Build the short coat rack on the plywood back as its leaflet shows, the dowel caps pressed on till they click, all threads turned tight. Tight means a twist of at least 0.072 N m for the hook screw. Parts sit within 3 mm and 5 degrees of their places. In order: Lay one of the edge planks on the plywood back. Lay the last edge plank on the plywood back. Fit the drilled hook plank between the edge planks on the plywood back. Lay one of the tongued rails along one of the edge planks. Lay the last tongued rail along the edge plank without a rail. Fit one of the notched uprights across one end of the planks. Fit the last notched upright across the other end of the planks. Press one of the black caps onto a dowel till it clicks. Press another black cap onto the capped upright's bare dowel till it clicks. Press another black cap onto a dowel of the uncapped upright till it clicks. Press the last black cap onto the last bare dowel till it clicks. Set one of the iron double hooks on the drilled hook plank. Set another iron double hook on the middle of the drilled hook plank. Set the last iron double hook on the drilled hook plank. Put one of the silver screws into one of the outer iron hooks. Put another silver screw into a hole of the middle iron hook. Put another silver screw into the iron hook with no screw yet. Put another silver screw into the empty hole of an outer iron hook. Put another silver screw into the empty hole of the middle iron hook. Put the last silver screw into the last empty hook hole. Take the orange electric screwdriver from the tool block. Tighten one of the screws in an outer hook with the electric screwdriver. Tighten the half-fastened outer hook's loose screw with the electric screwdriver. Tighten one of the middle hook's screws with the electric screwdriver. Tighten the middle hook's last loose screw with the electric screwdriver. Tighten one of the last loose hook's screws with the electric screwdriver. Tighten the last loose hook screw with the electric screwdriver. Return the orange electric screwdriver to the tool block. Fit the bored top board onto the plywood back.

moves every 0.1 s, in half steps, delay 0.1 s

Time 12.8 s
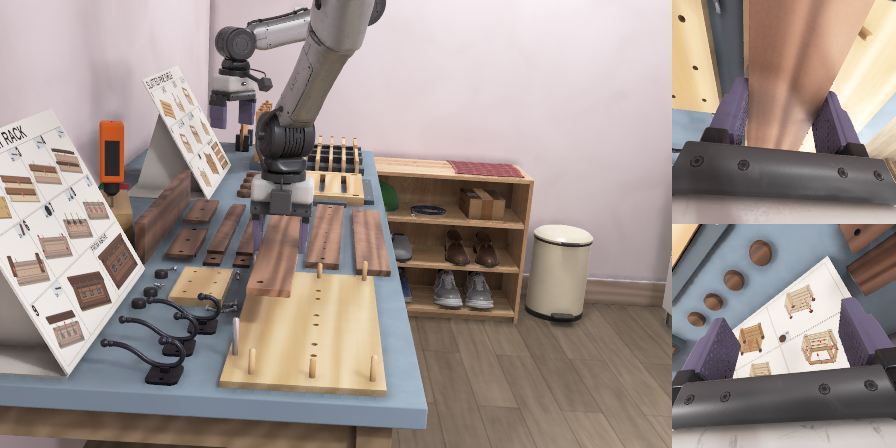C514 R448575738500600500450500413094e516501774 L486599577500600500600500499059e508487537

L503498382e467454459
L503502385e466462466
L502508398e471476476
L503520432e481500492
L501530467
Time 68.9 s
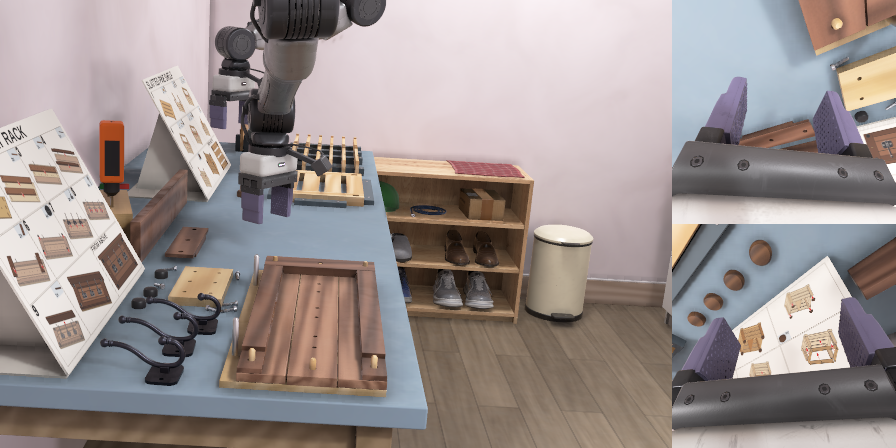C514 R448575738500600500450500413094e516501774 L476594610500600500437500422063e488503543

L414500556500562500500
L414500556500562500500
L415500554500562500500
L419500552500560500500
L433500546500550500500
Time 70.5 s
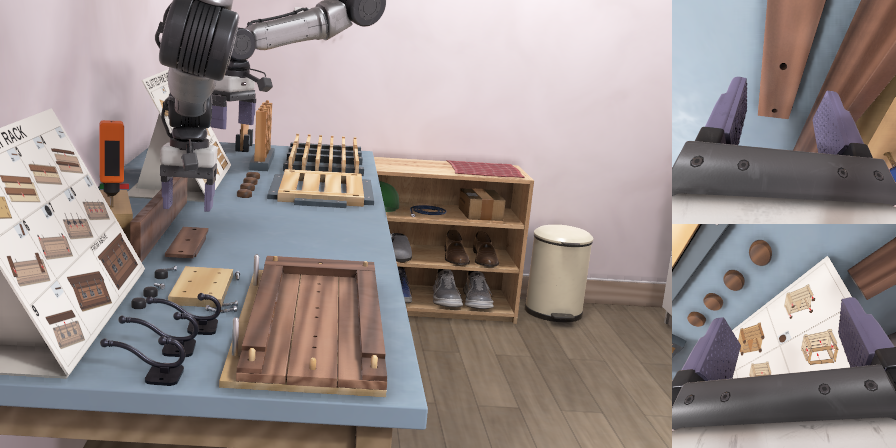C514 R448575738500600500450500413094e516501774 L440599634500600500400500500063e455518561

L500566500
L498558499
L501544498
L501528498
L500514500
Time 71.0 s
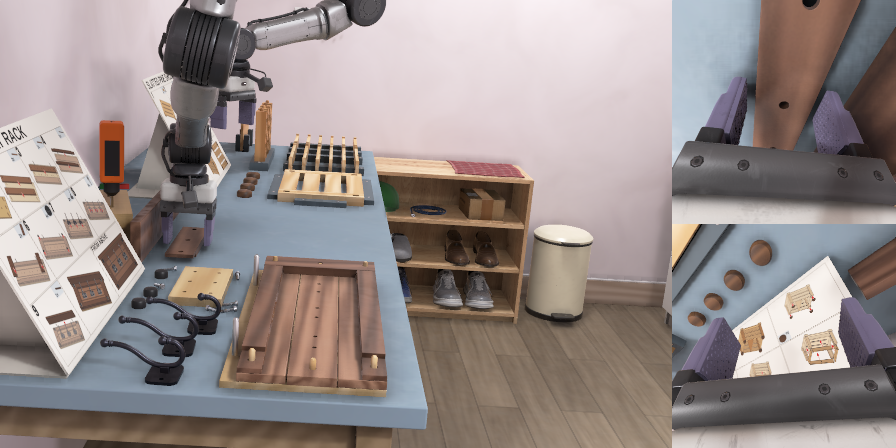C514 R448575738500600500450500413094e516501774 L440615634500600500400500500063e455521568

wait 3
L500500500500500500460
L500500500500500500460
L500500500500500500460
hold
L500500500500500500460
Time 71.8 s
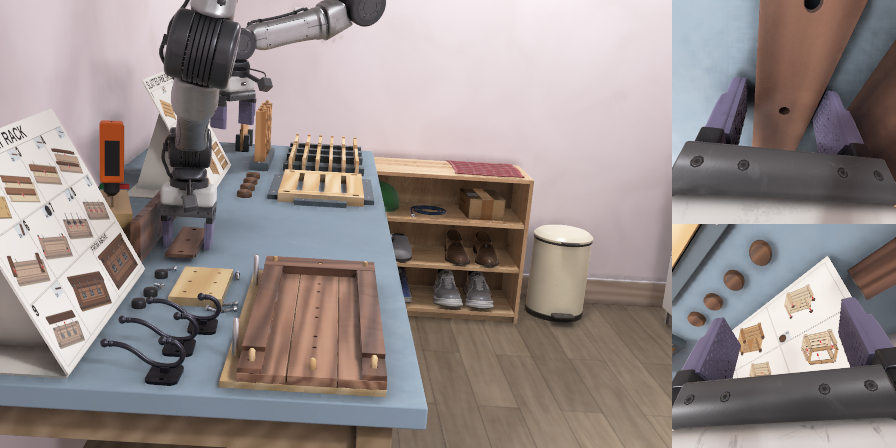C514 R448575738500600500450500413094e516501774 L441616634500600500400500500060e455522569

L500500500500500500460
L500500500500500500490
L500500500500500500490
L500488500500500500490
L500468500
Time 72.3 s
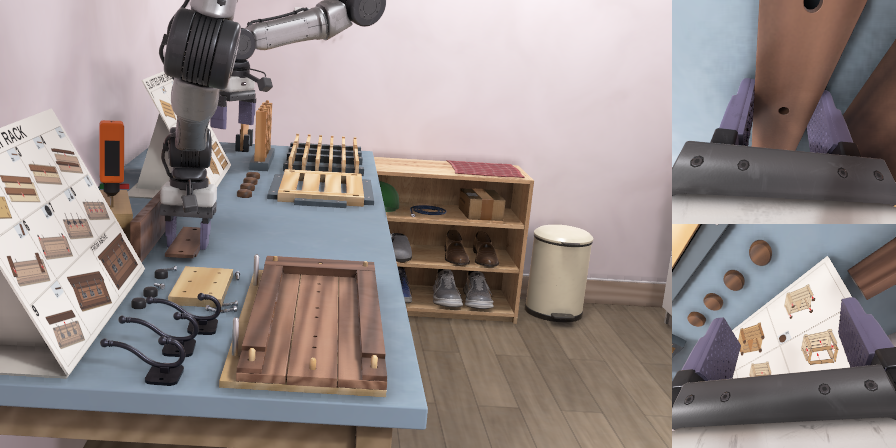C514 R448575738500600500450500413094e516501774 L441616634500600500400500500049e455522569

L503440497500498500500
L508414494500494500500
L531420476500478500500
L561454452500456500500
L582482436498442499500
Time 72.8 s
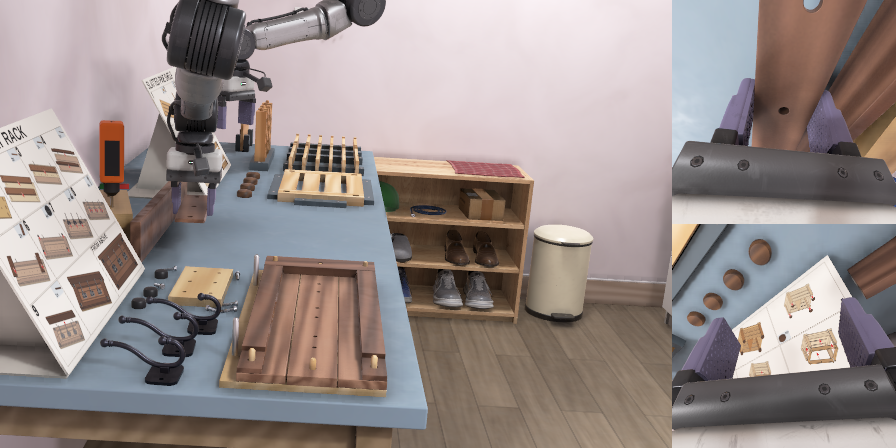C514 R447575738500600500450500413094e516501774 L445598630499600500401499488049e458517559

L589494431500438500500
L586500431500436500500
L588500430500436500500
L588500430500438500500e569452459
L588500430500438500500
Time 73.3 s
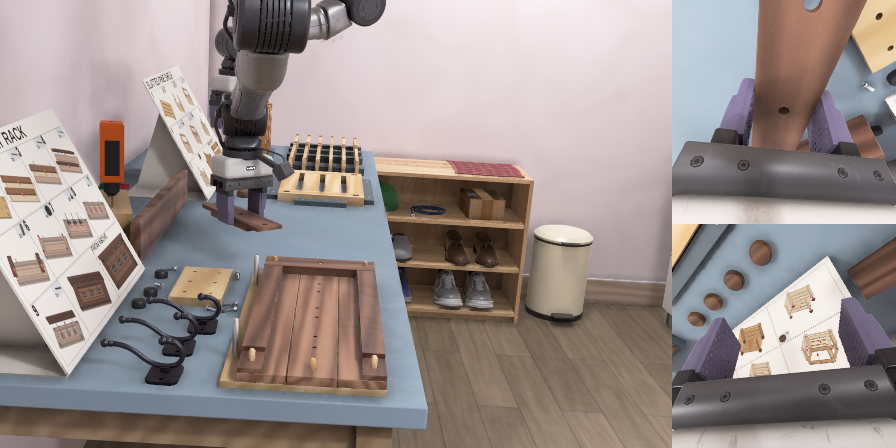C514 R448575738500600500450500413094e516501774 L469597611500600500425500434049e481507545

L586500431500438500500
L589500431498436499500
L585500433498438499500
L581498435499440502500
L570498444499450502500
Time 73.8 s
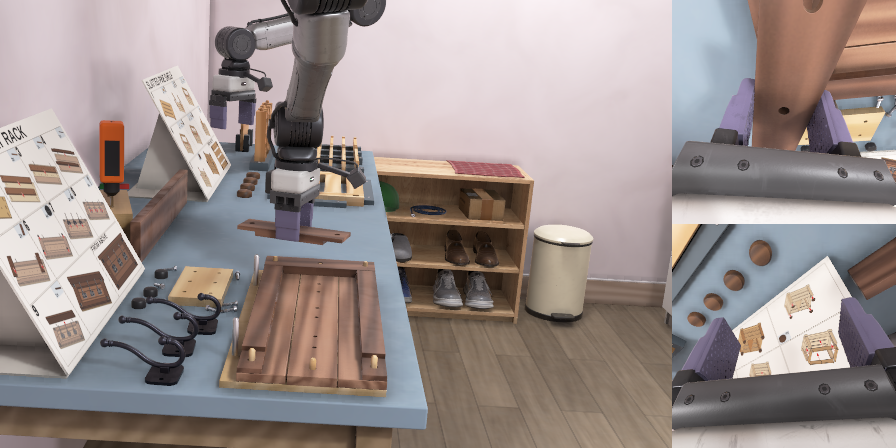C514 R448575738500600500450500413094e516501774 L493597592501600500475500403049e499493537

L551500462500464500500
L528500476500478500500
L511500491
hold
L499500502500500500500
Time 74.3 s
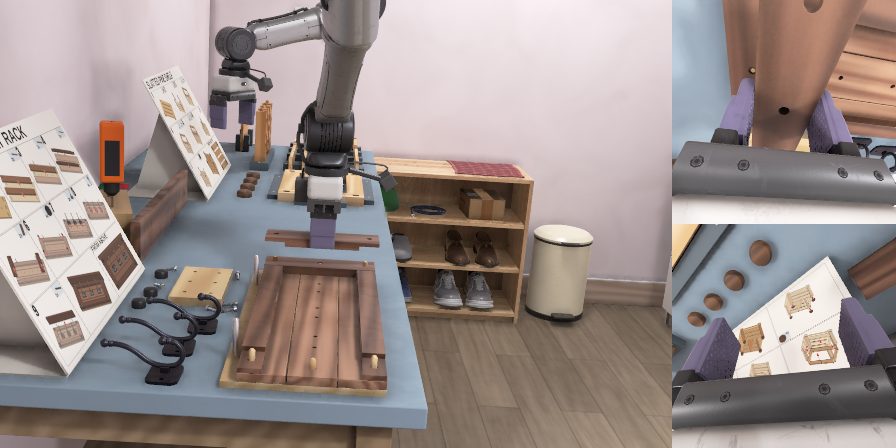C514 R448575738500600500450500413094e516501774 L503597584500600500499500400049e507485535

hold
B500502500
B500510500
B500520500
B500531500
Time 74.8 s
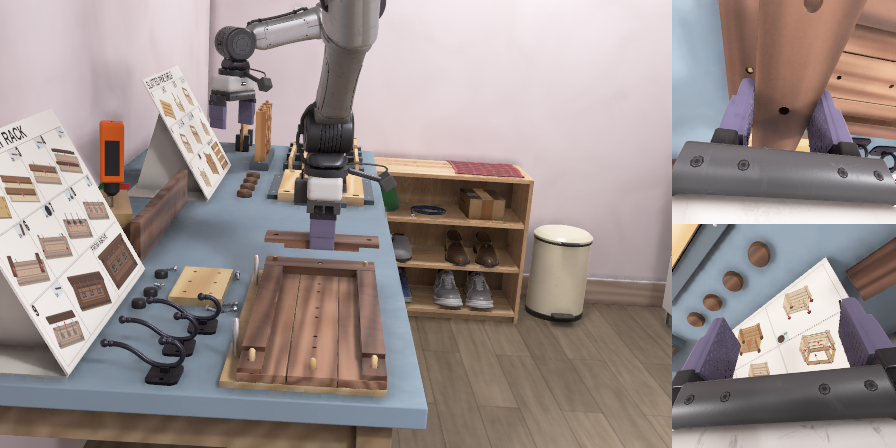C514 R448574735500600500450500413094e516501773 L503597582500600500499500400049e507486534

B500540500
B500548500
B500555500
B500560500
B500564500
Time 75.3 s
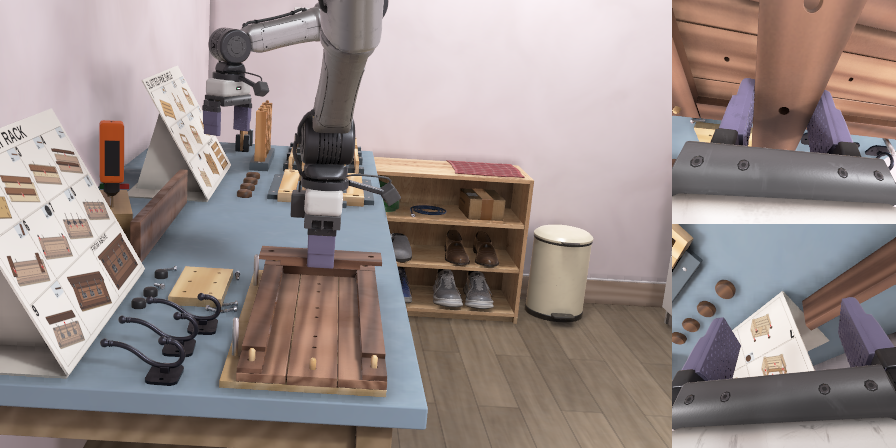C514 R448575710500600500450500413094e516501750 L502597557500600500499500400049e507486511

B500566500
B500566500
B500564500
B500561500
B500557500
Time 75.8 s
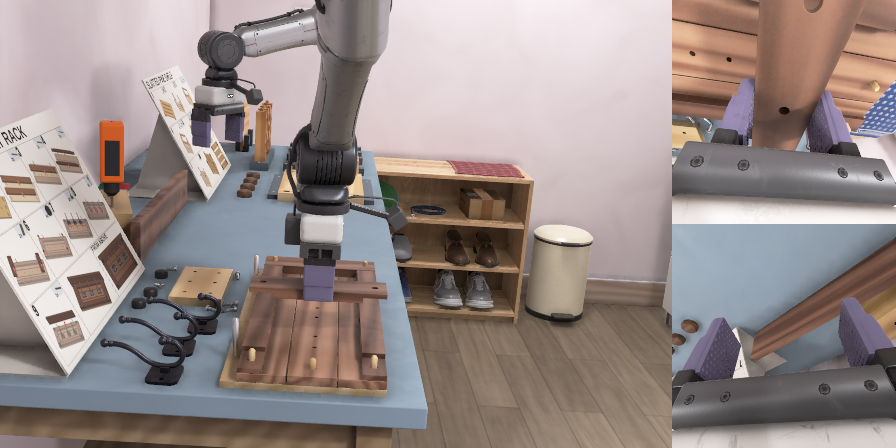C514 R447575673500600500450500413094e516501714 L502597520500600500499500400049e507486475

B500550500
B500542500
B500533500
B500524500
B500514500
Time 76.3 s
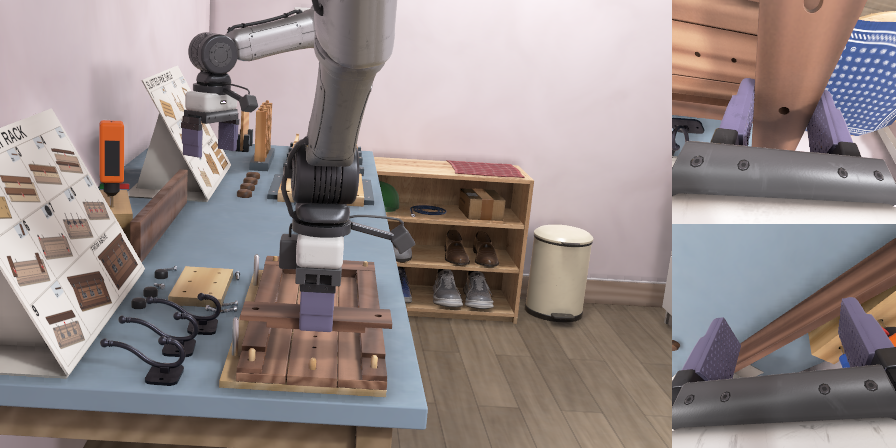C514 R447575649500600500450500413094e515501688 L502597496500600500499500400049e507486449

hold
hold
L499516504 B500500500
L499532504
L499538504
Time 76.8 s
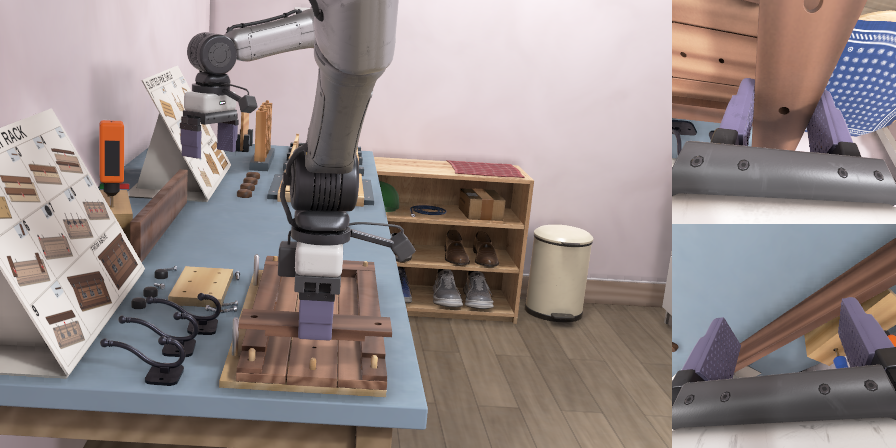C514 R447575647500600500450500413094e515501684 L502599495500600500499500400049e507486446

L499540507
L499536504
L500530500
L500524500
L500520503
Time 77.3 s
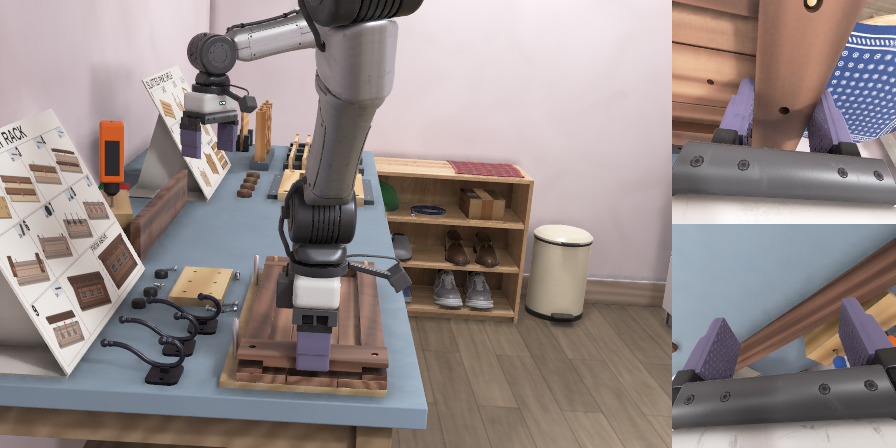C514 R447575647500600500450500413094e515501684 L502609495500600499499499400049e508493451

hold
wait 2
R500500500500500500494 L500502500500500500510
L500502500500500500507
hold
hold
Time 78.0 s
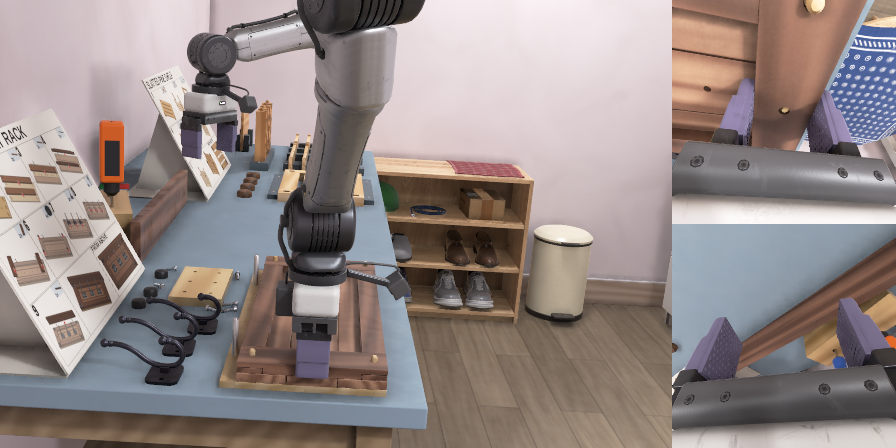C514 R447575647500600500450500413088e515501684 L502611495500600500500500400053e508495453

L500500500
hold
R495500503499494502500 L500492500
R485502506496482502500 L500480500
R473504511493464502500 L499466502
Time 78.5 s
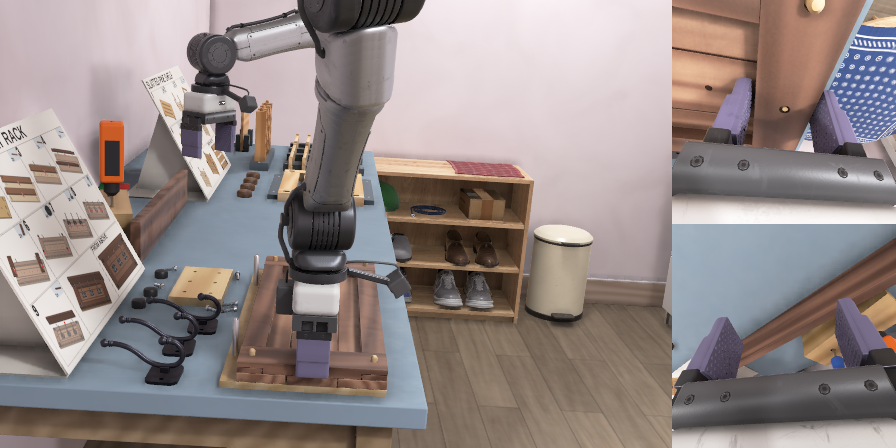C514 R447575648499600499453499412088e515501685 L502610495500600499500499400056e508495453

R459506515490448502500 L499452502
R453506518487440503500 L500438500e493460465
R451506518486436504500 L500424500
R449506520486434504500 L500414500
R449506520486434504500 L502410501
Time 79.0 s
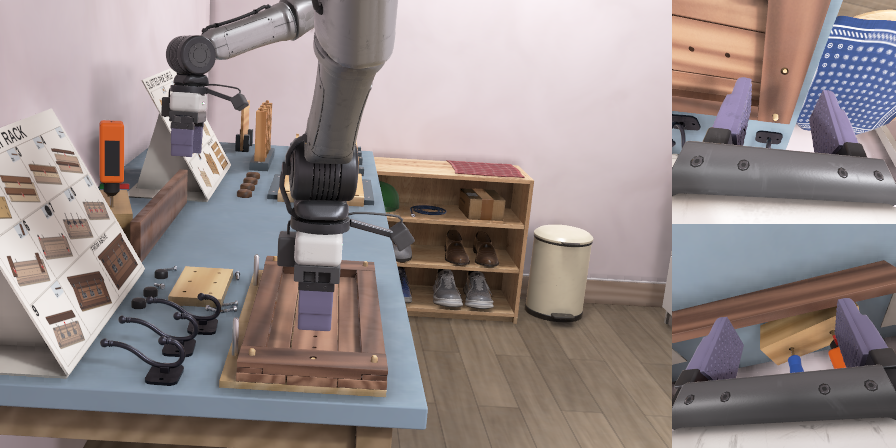C514 R435577652500599488505488401088e499498698 L502593496500600499500500400056e507485445

R451506518486436504500 L500418506
R452506520486436504500 L500434518
R451506521486436507500 L501456530502500501500
R449506520485436511500 L501478533
R451506518483436514500 L501494524
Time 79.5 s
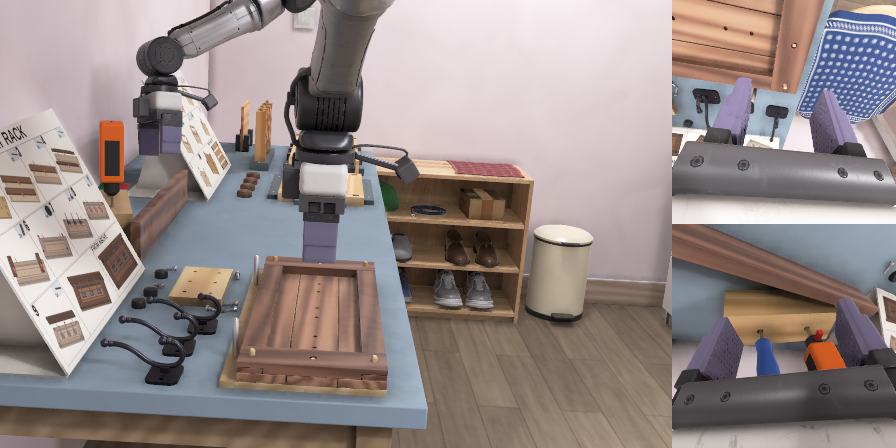C514 R421578657505597477562478424088e479494707 L502575500500600500500500400056e506475438

R448506519482436519500
R448506519483438520500 L499500502
R451506518483438520500
R451506518480438520500
R451506518480438520500e465516486
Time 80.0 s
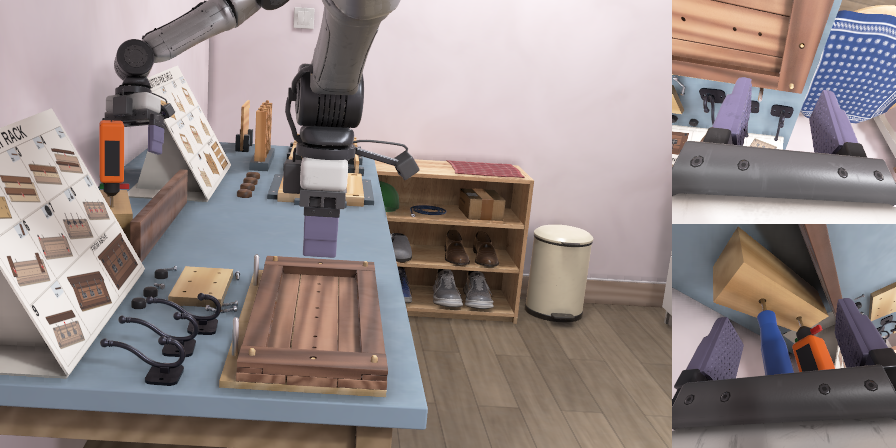C514 R407580662507593464596484477088e467493708 L502575502500600500500500400056e508476440

R453510515483440520500e464522480
R457518511485442518500
R469530500488456514500
R488540487494476508500
R503536484
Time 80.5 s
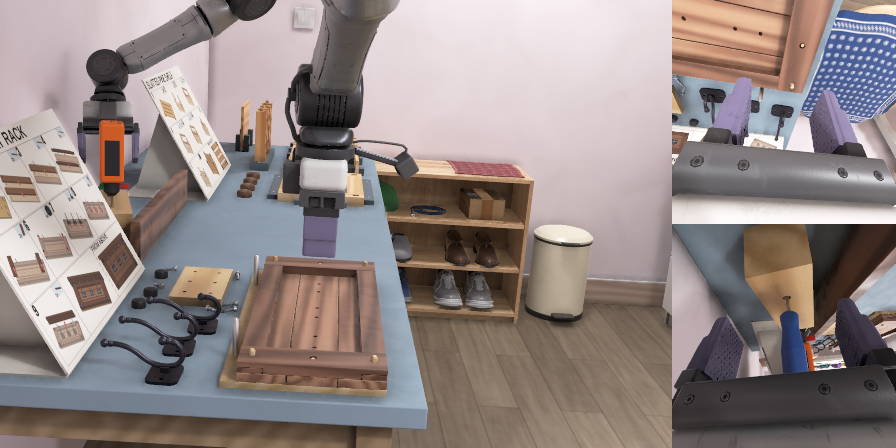C514 R396586665513588455596499526088e457499703 L502575502500600500500500400056e508476440

R504516493502498501500
R500502500
R499500502500500500500
hold
hold
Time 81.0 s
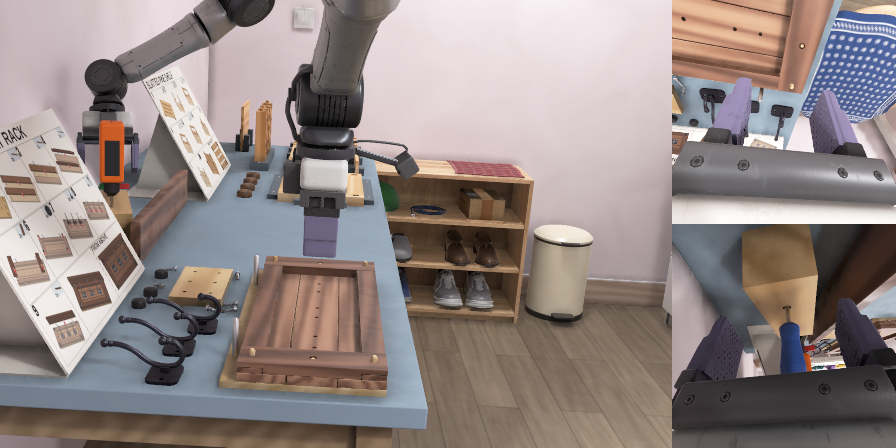C514 R396589663513588455596500528088e456502700 L502575502500600500500500400056e508476440

R500518500
R500538500
R501552498
R500558500
R500548500
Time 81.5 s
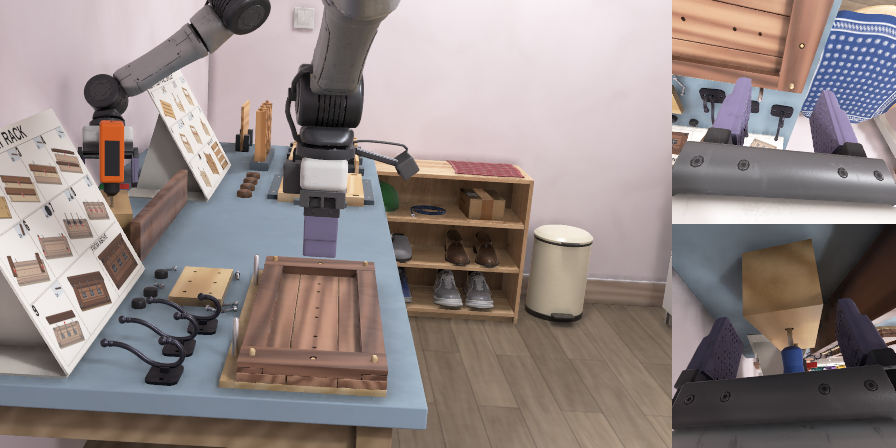C514 R396598663513588455596500528088e454505695 L502575502500600500500500400056e508476440

R501532498
R500518500
R500506500
hold
hold
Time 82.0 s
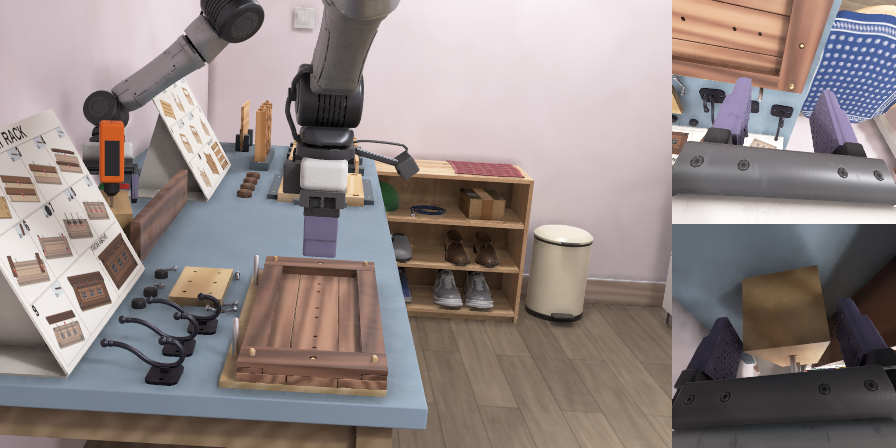C514 R396604663513588455596500528088e451509690 L502575502500600500500500400056e508476440

R500500500500500500460
R500500500500500500460
R500500500500500500460
R500500500500500500460
R500500500500500500460
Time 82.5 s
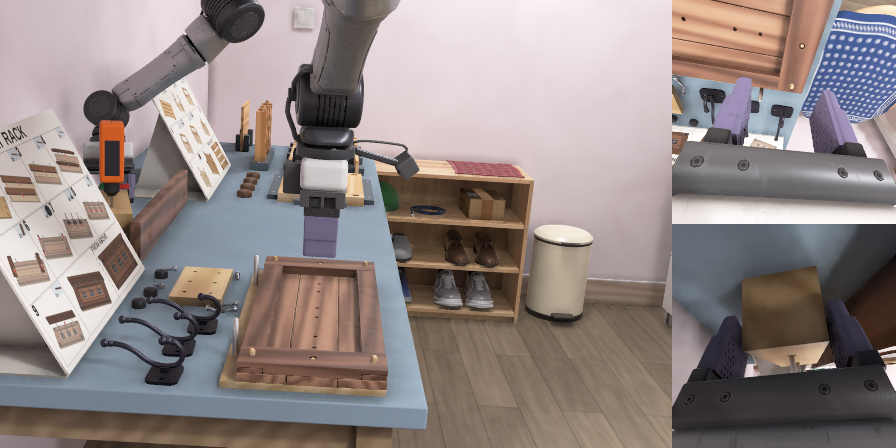C514 R397604663513588455596500528070e451509690 L502575502500600500500500400056e508476440

R500500500500500500490
R500500503500500500490
R500500516500500500490
R500500531
R499500541
R499500538
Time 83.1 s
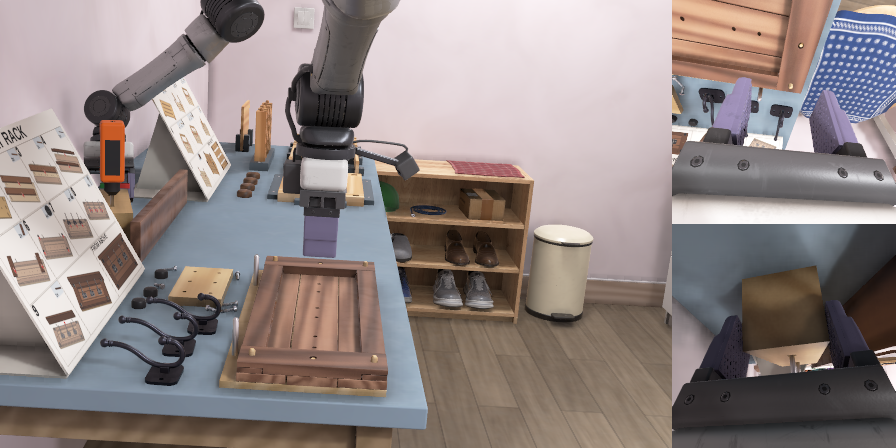C514 R396604665513588455596500528070e451509690 L502575502500600500500500400056e508476440

R499500523
hold
R500500503
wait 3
R500500503502500501510
hold
hold
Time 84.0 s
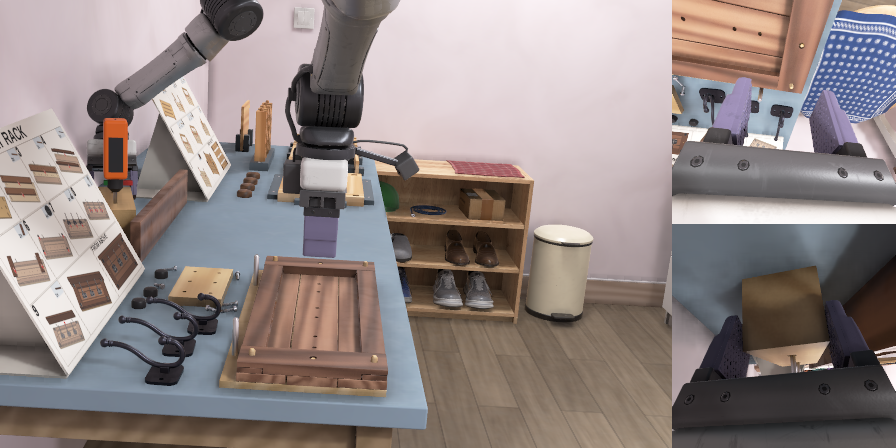C514 R396604670513588455596500528070e451508691 L502575502500600500500500400056e508476440

hold
hold
hold
R500488500
R500470506
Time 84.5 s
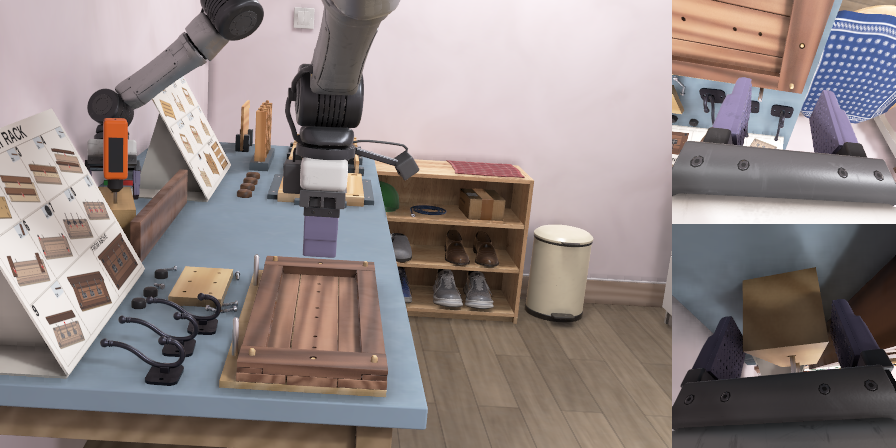C514 R396604671513588455596500528080e451508691 L502575502500600500500500400056e508476440

R507446519504500501500
R519426534513502503500
R540434536529504506500
R563462527549504510500
R578482516559504513500
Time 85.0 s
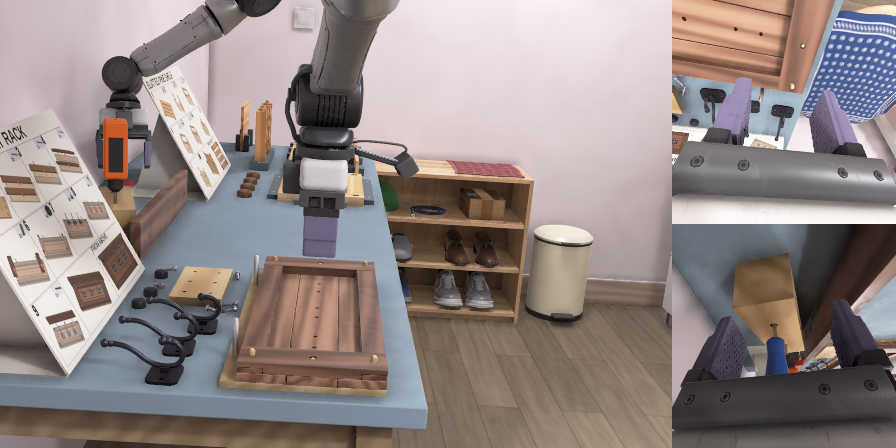C514 R403589678509595471596499526080e460497705 L502575502500600500500500400056e508476440

R581486513560506516500
R577484507558514515500
R574484496555526512500
R559484476539540509500
R539486454518556507500
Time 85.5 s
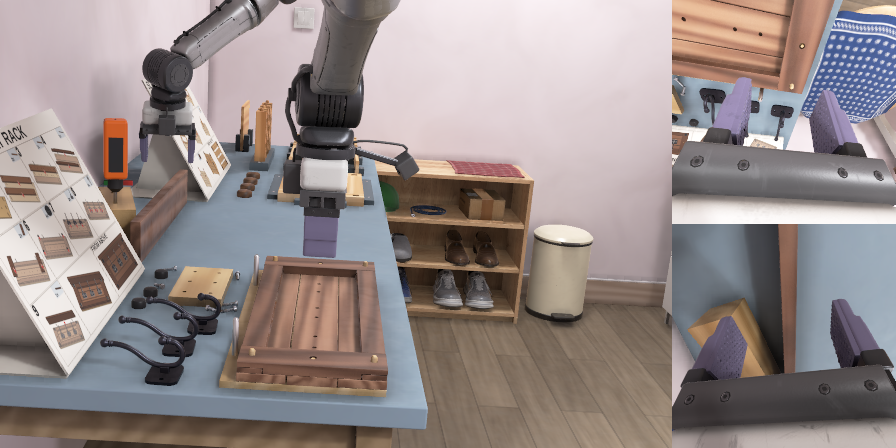C514 R424584679497597524599500511080e474490711 L502575502500600500500500400056e508476440

R525488442503564505500e532546459
R520490436499566504500
R520492436496564505500
R517490436495564503500
R517490436495566503500
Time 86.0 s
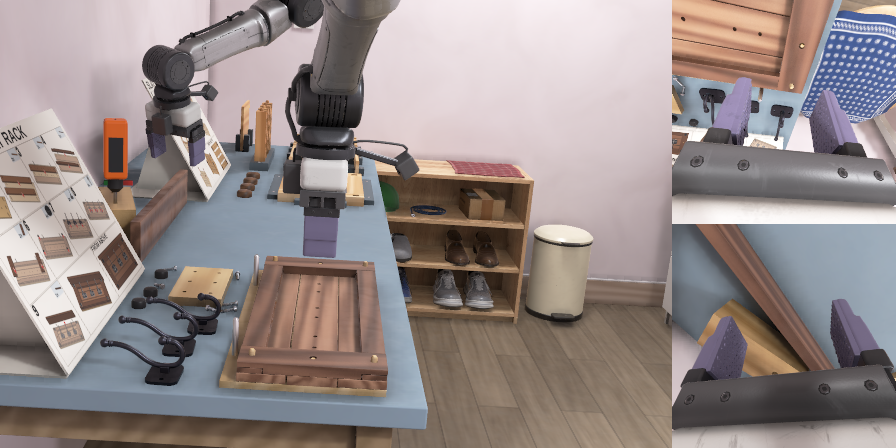C514 R431581662508597524588505452080e483501700 L502575502500600500500500400056e508476440

R517490436496566505500
R518490435496564505500
R517490433493564505500
R516490435493564505500
R517490436496564505500
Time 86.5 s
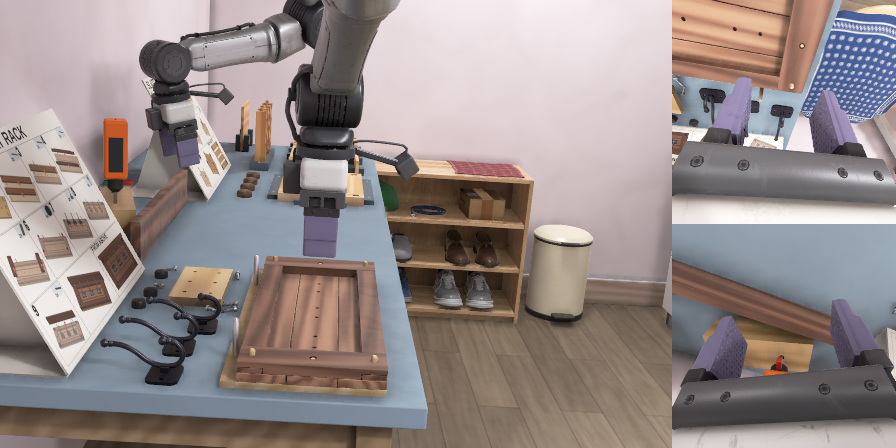C514 R435578644515598512543504410080e492511685 L502575502500600500500500400056e508476440

R516490435496564505500
R514490436495562506500
R512490448496552505500
R508494462497538503500
R504496477499522502500
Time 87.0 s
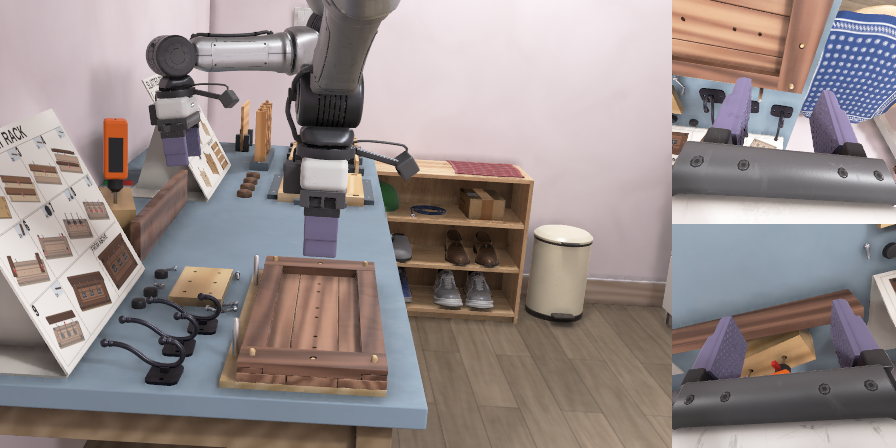C514 R439575628514599499488501401080e504517666 L502575502500600500500500400056e508476440

hold
hold
hold
hold
R479504488498506496460
R454508474496512489460
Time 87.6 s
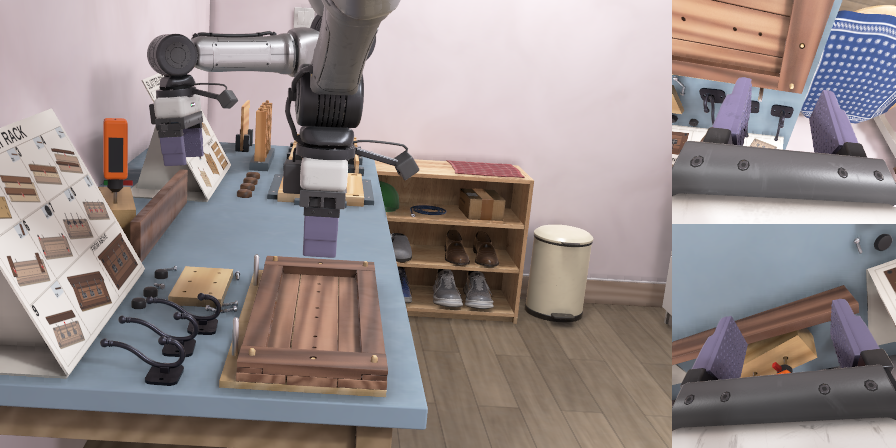C514 R440575627514599498482501402080e506518662 L502575502500600500500500400056e508476440

R424512457493518484460
R409516447492524478500
R404522443492524478460
R410528448493522481465
R434544463496516486500
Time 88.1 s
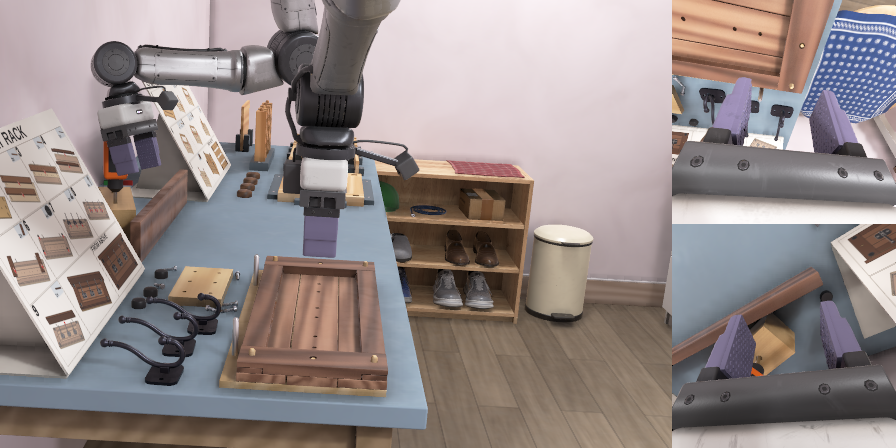C514 R420579615529595489465499406058e484529646 L502575502500600500500500400056e508476440

R457558480498508493500
R475566489
R483564496
R487556497 L500500500
R490546497
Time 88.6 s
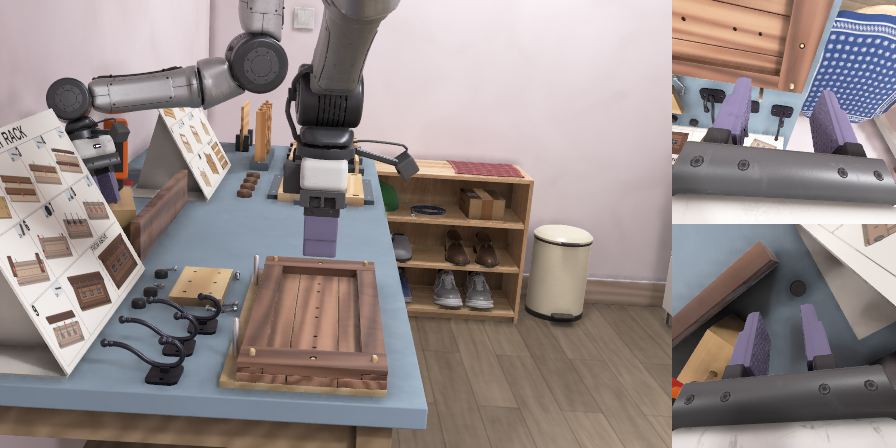C514 R408594609534592484458500409032e468530638 L502575502500600500500500400056e508476440

R494526498
R497508500
hold
hold
R508516494
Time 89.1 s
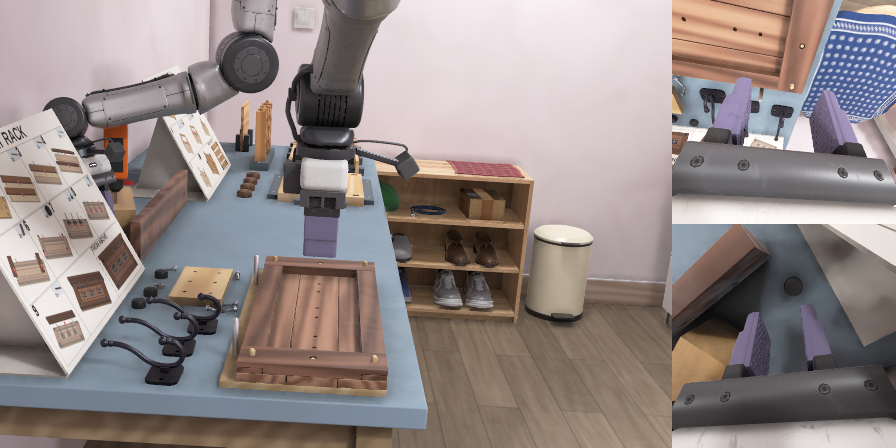C514 R406601609534593484458500409032e465530636 L502575502500600500500500400056e508476440

R516536484
R522548477
R522552477
R520544483
R513528488
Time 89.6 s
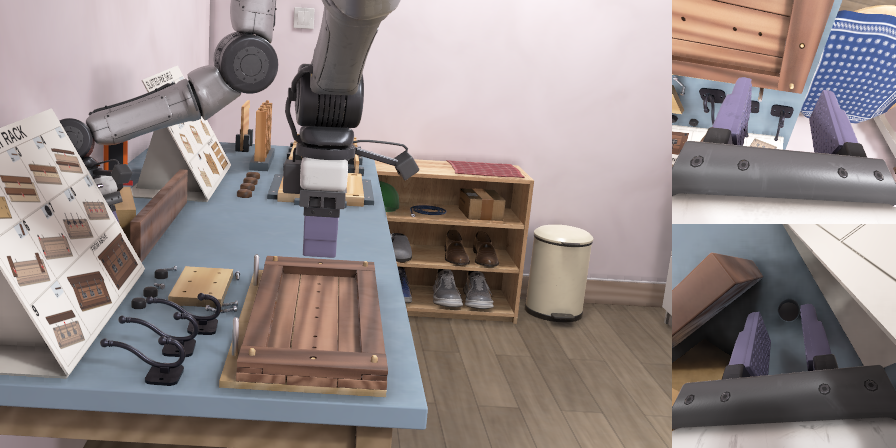C514 R410610604534593484458500409032e464530633 L502575502500600500500500400056e508476440

R505514494
hold
hold
hold
R500500500500502500468
hold
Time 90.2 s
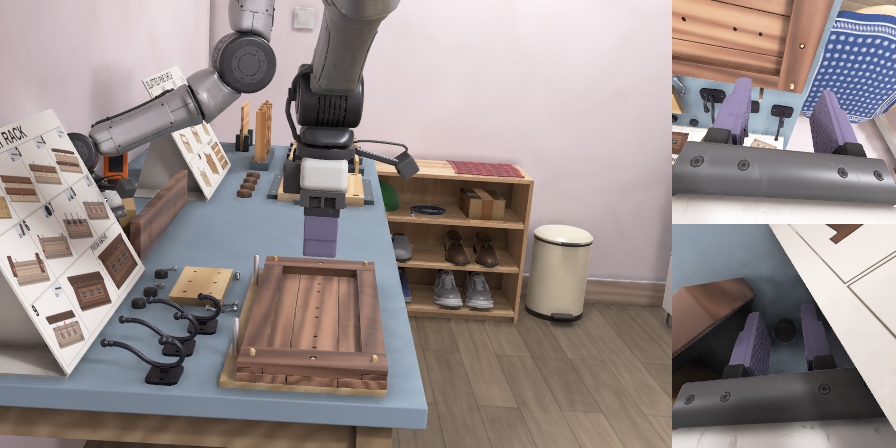C514 R412614603534593484458500409032e464530632 L502575502500600500500500400056e508476440

R500500500500500500500
hold
hold
hold
R499496502
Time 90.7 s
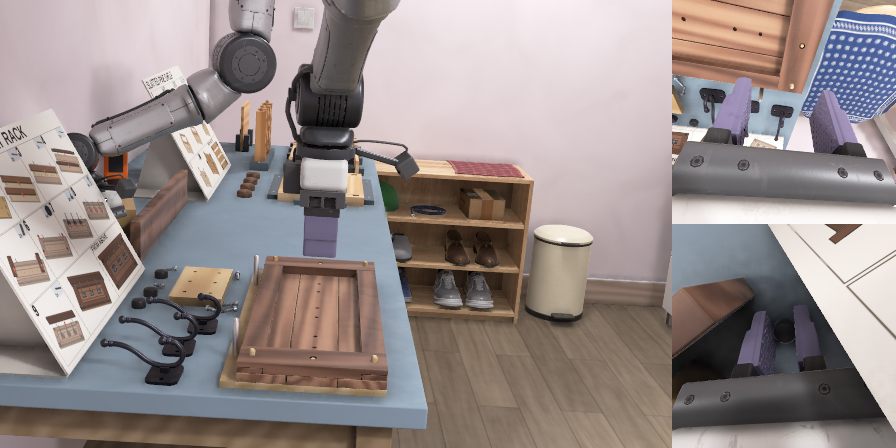C514 R412614603534593484457500410021e464530631 L502575502500600500500500400056e508476440

R492480509
R482458519
R475438526
R480424527
R502408523
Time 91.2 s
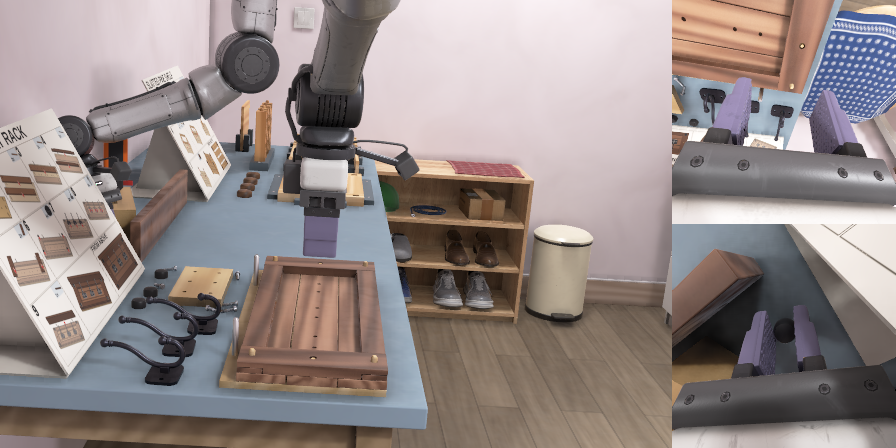C514 R408606606533593484457500410021e465530635 L502575502500600500500500400056e508476440

R528400516
R569420505
R601450498
R623478494
R628496490
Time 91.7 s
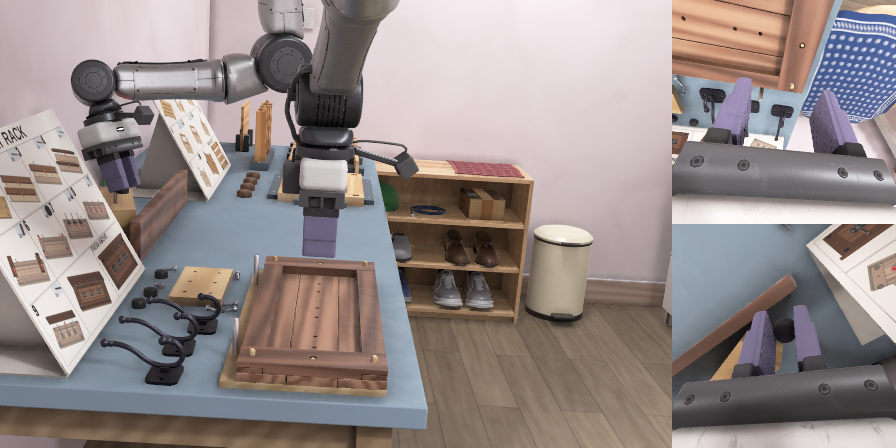C514 R421584610533593484457500410021e483529640 L502575502500600500500500400056e508476440

R628506485
R626508481
R626508478
R624510476
R624512474
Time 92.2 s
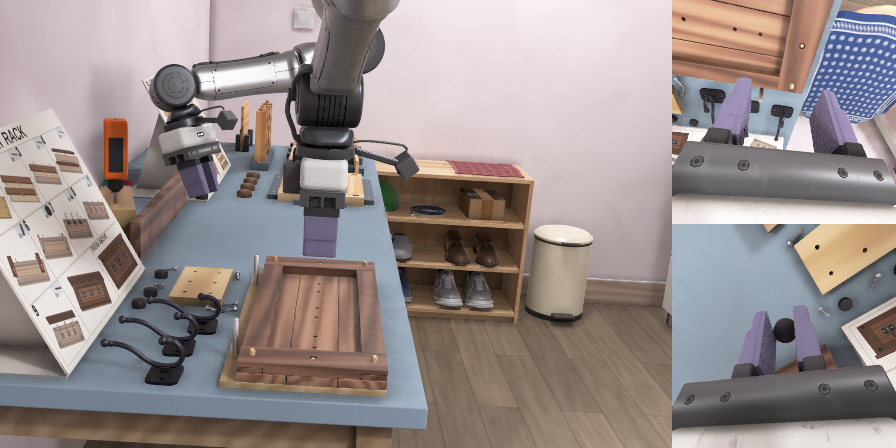C514 R455585605534593484457500410021e513520642 L502575502500600500500500400056e508476440

R624512474
R624512474
R623510475
R623510475
R623512475
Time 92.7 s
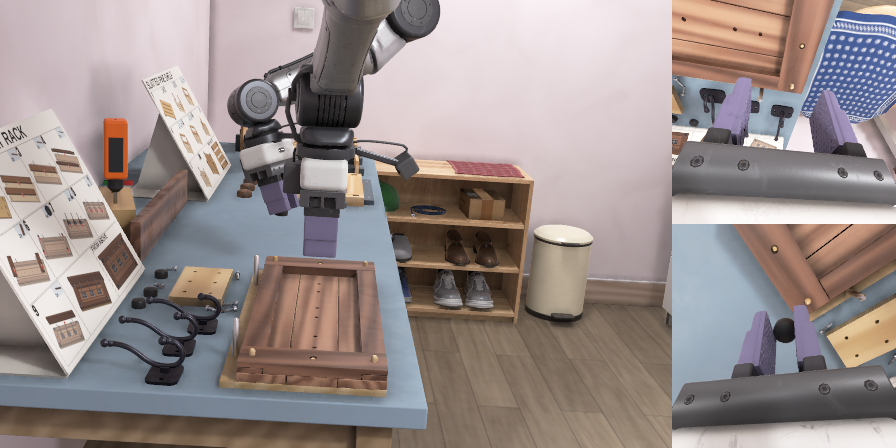C514 R490588598534593484457500410021e535504642 L502575502500600500500500400056e508476440

R620512475e545450499
R611516476e534460497
R582532483
R549546489
R519550495
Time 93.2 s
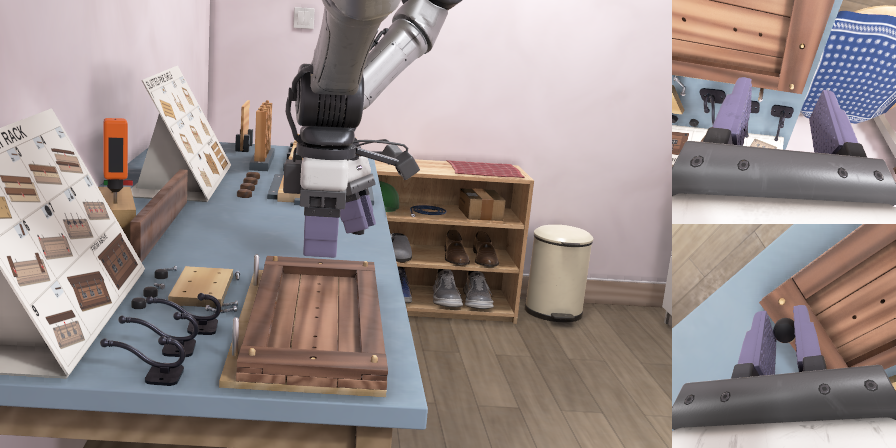C514 R520593592534593484457500410021e545493640 L502575502500600500500500400056e508476440

R506542500
R499524502
R499508502
hold
R500500500
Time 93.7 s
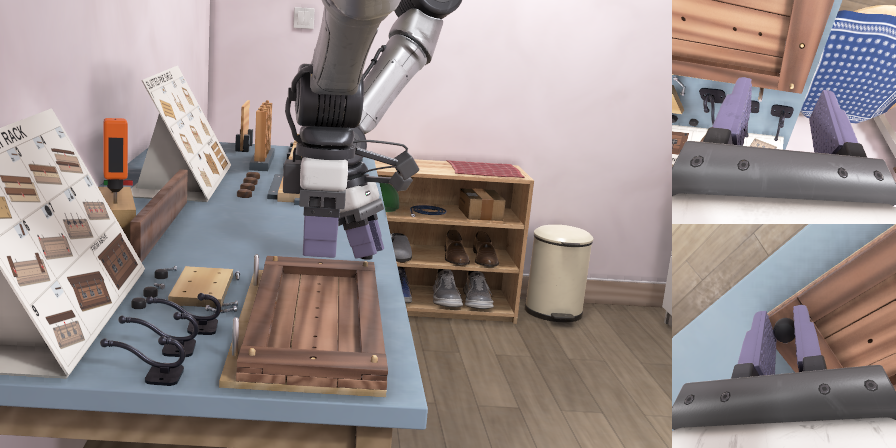C514 R523602592534593484457500410021e542497638 L502575502500600500500500400056e508476440

hold
R500506500
R499514502
R497516500
R500516500
R501514498
